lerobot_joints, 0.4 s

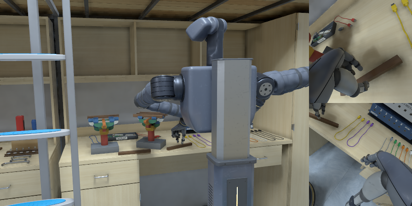R joints 15 101 -35 128 89 -36 23, 383 -326 157, -18 21 -96, 96 26 -12, 96, tips 15 -12 123, 21 106 124, 4 106 125, -13 107 122, -28 104 102. L joints 76 14 -105 90 41 -85 112, 554 27 42, 0 0 -100, -91 -42 0, 16, tips 15 -25 124, 15 -69 126, 6 -43 74, -10 -41 66, -21 -39 59. Torso joints 676. Base. Camera -998 427 478, 98 -15 -11, -15 -99 -2
{"right_j1.pos": 15.4, "right_j2.pos": 100.9, "right_j3.pos": -35.2, "right_j4.pos": 128.0, "right_j5.pos": 88.8, "right_j6.pos": -35.7, "right_j7.pos": 22.6, "right_grip.pos": 100, "right_thumb_x.pos": 14.9, "right_thumb_y.pos": -12.1, "right_thumb_z.pos": 123.1, "right_index_x.pos": 21.1, "right_index_y.pos": 105.7, "right_index_z.pos": 124.2, "right_middle_x.pos": 3.9, "right_middle_y.pos": 106.3, "right_middle_z.pos": 125.3, "right_ring_x.pos": -12.5, "right_ring_y.pos": 106.7, "right_ring_z.pos": 121.6, "right_little_x.pos": -28.2, "right_little_y.pos": 104.4, "right_little_z.pos": 102.2, "left_j1.pos": 76.4, "left_j2.pos": 13.6, "left_j3.pos": -104.8, "left_j4.pos": 90.1, "left_j5.pos": 40.5, "left_j6.pos": -84.7, "left_j7.pos": 112.2, "left_grip.pos": 17, "left_thumb_x.pos": 15.3, "left_thumb_y.pos": -24.9, "left_thumb_z.pos": 124.3, "left_index_x.pos": 15.1, "left_index_y.pos": -69.0, "left_index_z.pos": 125.7, "left_middle_x.pos": 5.8, "left_middle_y.pos": -43.1, "left_middle_z.pos": 73.9, "left_ring_x.pos": -9.6, "left_ring_y.pos": -40.7, "left_ring_z.pos": 66.0, "left_little_x.pos": -21.2, "left_little_y.pos": -39.0, "left_little_z.pos": 59.4, "t1.pos": 676.2, "forward.pos": 0.0, "left.pos": 0.0, "turn_left.pos": 0.0}

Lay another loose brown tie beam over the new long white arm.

{"right_j1.pos": 15.4, "right_j2.pos": 100.9, "right_j3.pos": -35.3, "right_j4.pos": 128.0, "right_j5.pos": 88.8, "right_j6.pos": -35.6, "right_j7.pos": 22.6, "right_grip.pos": 100, "right_thumb_x.pos": 14.9, "right_thumb_y.pos": -12.0, "right_thumb_z.pos": 123.1, "right_index_x.pos": 21.1, "right_index_y.pos": 105.6, "right_index_z.pos": 124.3, "right_middle_x.pos": 3.9, "right_middle_y.pos": 106.3, "right_middle_z.pos": 125.3, "right_ring_x.pos": -12.6, "right_ring_y.pos": 106.7, "right_ring_z.pos": 121.6, "right_little_x.pos": -28.2, "right_little_y.pos": 104.3, "right_little_z.pos": 102.2, "left_j1.pos": 74.1, "left_j2.pos": 13.2, "left_j3.pos": -105.7, "left_j4.pos": 88.2, "left_j5.pos": 38.4, "left_j6.pos": -83.1, "left_j7.pos": 112.7, "left_grip.pos": 8, "left_thumb_x.pos": 15.3, "left_thumb_y.pos": -29.9, "left_thumb_z.pos": 124.3, "left_index_x.pos": 15.1, "left_index_y.pos": -63.0, "left_index_z.pos": 125.7, "left_middle_x.pos": 5.7, "left_middle_y.pos": -43.1, "left_middle_z.pos": 74.1, "left_ring_x.pos": -9.7, "left_ring_y.pos": -40.8, "left_ring_z.pos": 66.1, "left_little_x.pos": -21.2, "left_little_y.pos": -39.5, "left_little_z.pos": 58.8, "t1.pos": 676.2, "forward.pos": 0.0, "left.pos": 0.0, "turn_left.pos": 0.0}
